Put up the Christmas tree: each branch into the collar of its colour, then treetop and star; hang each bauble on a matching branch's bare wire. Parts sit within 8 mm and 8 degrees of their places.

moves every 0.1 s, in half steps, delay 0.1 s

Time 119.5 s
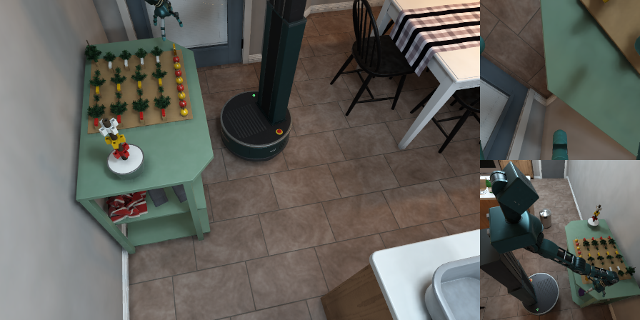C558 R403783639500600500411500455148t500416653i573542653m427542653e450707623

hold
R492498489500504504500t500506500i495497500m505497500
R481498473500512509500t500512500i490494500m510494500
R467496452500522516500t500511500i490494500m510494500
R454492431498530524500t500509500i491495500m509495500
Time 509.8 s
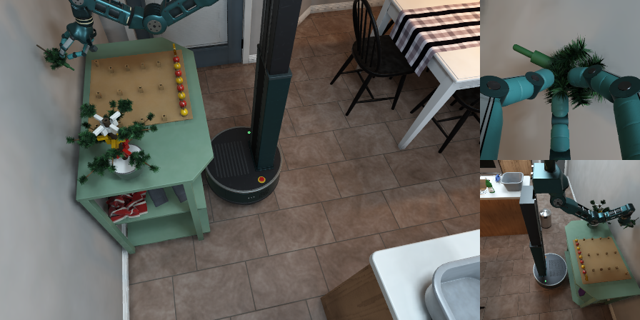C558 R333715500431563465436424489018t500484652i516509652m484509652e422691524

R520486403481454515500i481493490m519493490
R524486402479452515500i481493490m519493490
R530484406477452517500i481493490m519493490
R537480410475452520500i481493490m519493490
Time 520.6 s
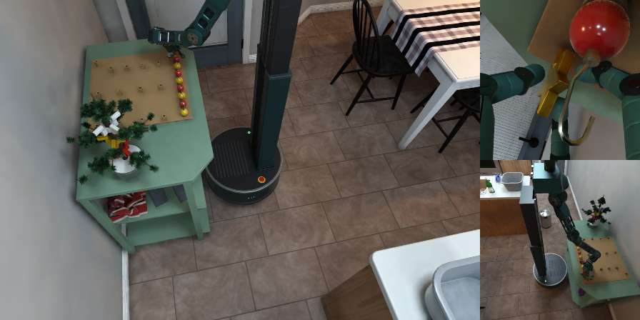C558 R413795611488581557402500479034t500475652i522513653m478513653e458723549

Rt500505500i496498500m504498500
Rt500505500i496498500m504498500
Rt500505500i495497500m504497500
Rt500505500m504498500
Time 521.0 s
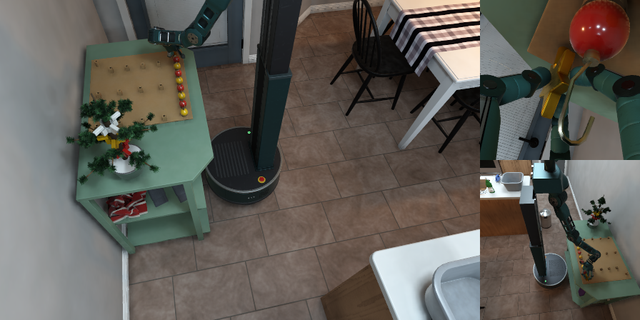C558 R413795611488581557402500479022t500481652i517510652m483510652e458723549

Rt500499500i496497500m504497500
Rt500499500i495497500m505497500
Ri500500499m505497499
Rm505497499
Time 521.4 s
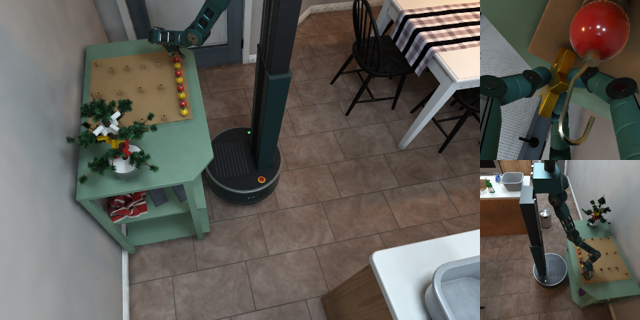C558 R413795611488581557402500479016t500481653i513507653m487508653e458723549

Rt500504498i496498498m503498498
Rt500508496i490494496m507496496
Rt500512494i486492493m511493493
R500498500t500513494i488493493m512493492
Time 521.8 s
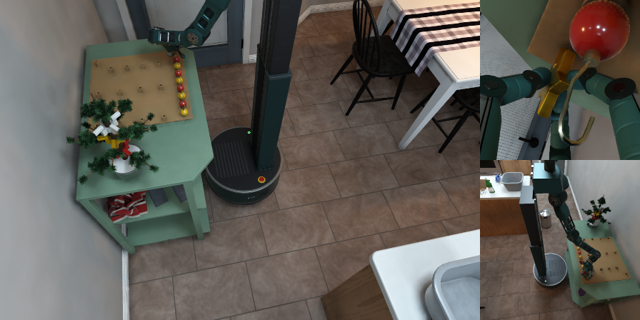C558 R413795611488581557402500479011t500481652i510506651m490506652e458723549

R500492500i491494495m510493494
R500486498t500512495i492495496m508494495
R500482498i493495496m508494496
R500482500i493495496m507494496
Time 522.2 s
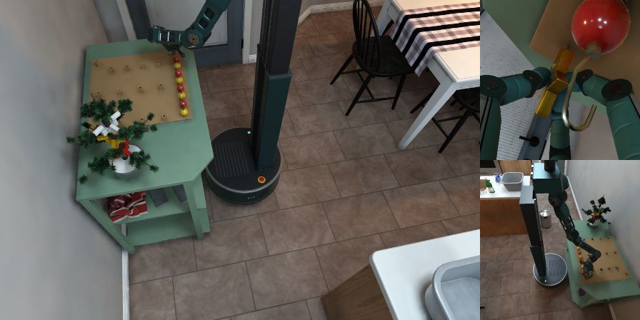C558 R413793611488581557402500479008t500481653i508504650m492505650e459723549

R500480500i493494496m507494496
R500480500t500513494i493494496m507493495
R500478500i494494496m506493495
R500478500i494494495m506493495
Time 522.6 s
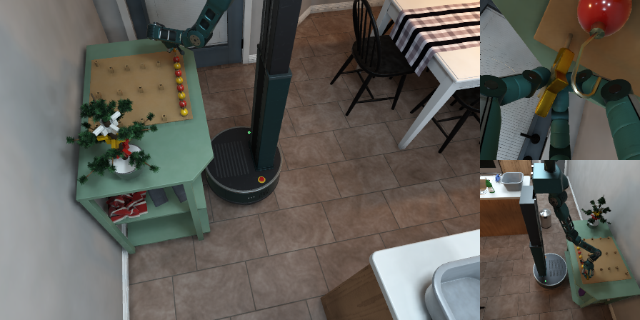C558 R413788611488581557402500479008t500481653i507504651m492505651e460724548

R502486500i494493495m505492495
Ri494493496m505492496
R500500500i494493496m505492496
Ri495493496m504492496
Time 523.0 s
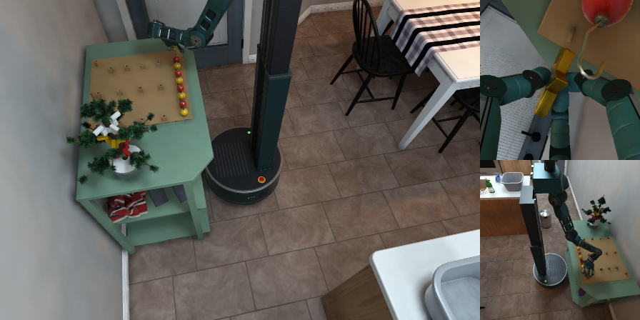C558 R413786611488581557402500479008t500481653i507504650m492505651e461724548

Ri495493496m504491496
Rt500514494i495493496m504491496
R492492494498496498500i495493496m504491496
R477480485492488493500i496492496m503491496
R460466470483476487500i496492496m503491496
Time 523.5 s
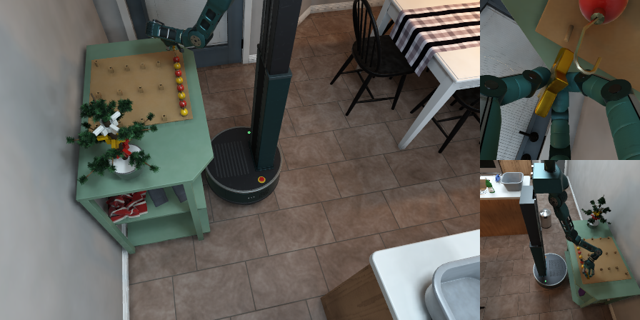C558 R412785610487582555403501476008t500481653i507504651m492505651e461724548

R449456451475468483500i496492496m503491496
R446450433471462482500i496492496m503491496
R445450423469456482500i496492496m503491496
R449452419471454484500t500514493i496492496m503491497
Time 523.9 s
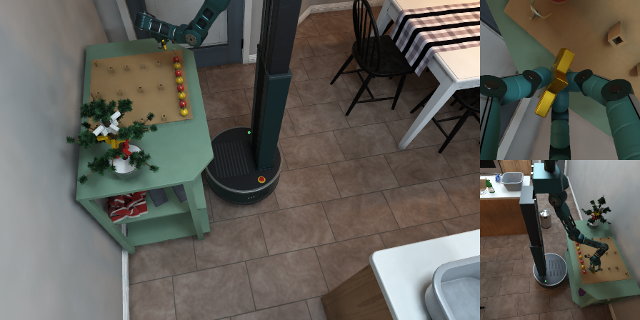C558 R401775598487593535413506452008t500481653i508504650m492505650e456722547

R453452419473452486500i497492496m503491497
R455454417473448488500i497491496m503491497
R457454414475446487500i497491497m503491497
R461454412479446489500i497491497m503491497
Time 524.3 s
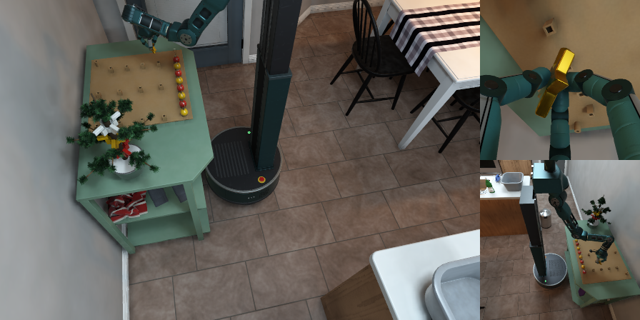C558 R390765579488599511437501422008t500481653i508504650m492505651e450719544

R464454410481444491500i497491497m503491497
R468454410482442493500i497491496m503491496
R469450412482442495500i497491496m503491496
R473448412484442497500i497491496m503491496
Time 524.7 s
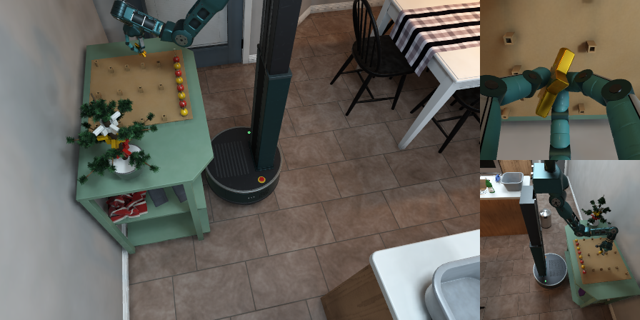C558 R383755559494600493475492403008t500481653i508504650m492505651e445716539

R474450409486444499500i497491497m503492497
R476448409488444501500i498491497m503492497
R478446409488444503500i498491497m503492497
R482446409488446503500t499514493i498491496m503492496
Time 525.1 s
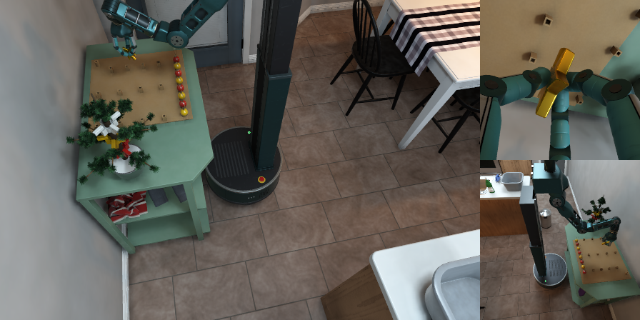C558 R377743539500598482518483403008t500481653i508504650m492505651e440713533

R484444409488448505500i498491497m503492497
R487444411488450507500i498491497m503492497
R489444411489452509500i498491497m503492497
R493442410491454511500i498491497m504492497
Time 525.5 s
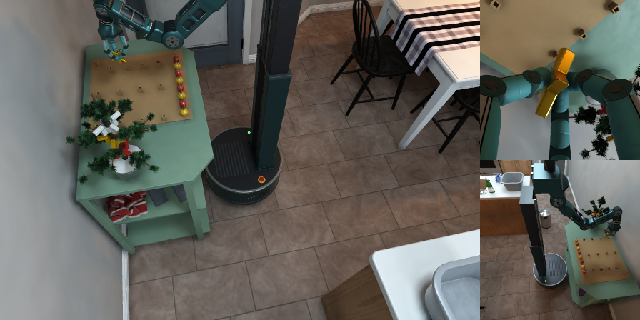C558 R374731518505597476555477419008t500481652i508505650m492505651e436708526

R495440410491456513500i498491497m504492497
R496440410489458513500i498491497m504492497
R499440412489462513500i498491497m503492496
R501438412489466513500i498491497m503492496
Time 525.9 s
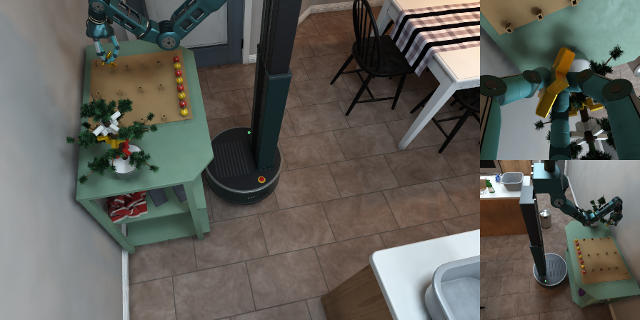C558 R373718498505595471580478444008t500481652i508505650m492505651e432704518

R505438412489468515500i498491497m503492496
R507440413489470515500i498491497m503492497
R509438413487472515500i498491497m503492497
R511438413487474515500i498491497m503492497
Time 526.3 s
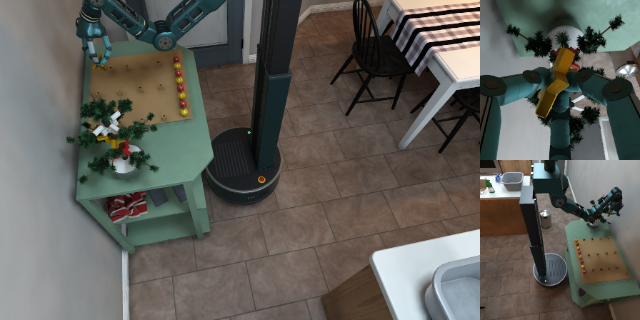C558 R374704479503593464593484466008t500481652i508505650m492505651e430698509

R513440413487474513500i498491497m504492497
R515442411485474513500i498491497m504492497
R517444411485476515500i498491497m504492497
R521446411485478515500i498491497m503492496
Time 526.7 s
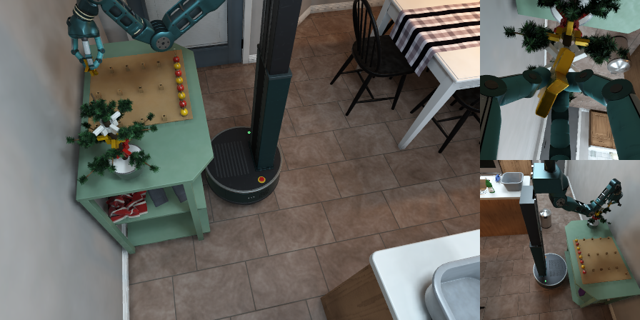C558 R377691459501589455599492487008t500481652i508505650m492505651e429692501

R525448410485476515500i498491497m503492496
R527456410485474513500i498491497m503492496
R529466412487476511500i498491497m503492497
R528478426490480507500i498491497m503492497
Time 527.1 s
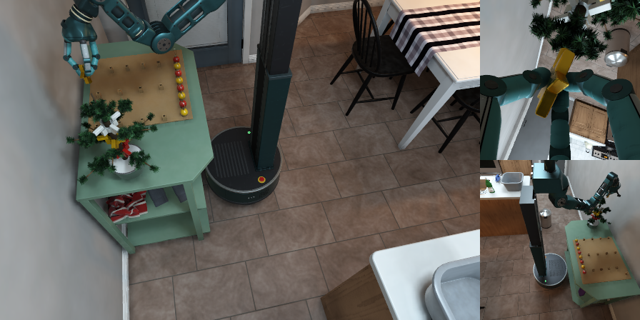C558 R382681439501584446600502505008t500481652i508505650m492505650e431687492

R521490447496486504500i498491497m503492497
R512498469498492502500i498491497m504492497
R505498488498496500500i498491497m504492497
Ri498491497m504492497
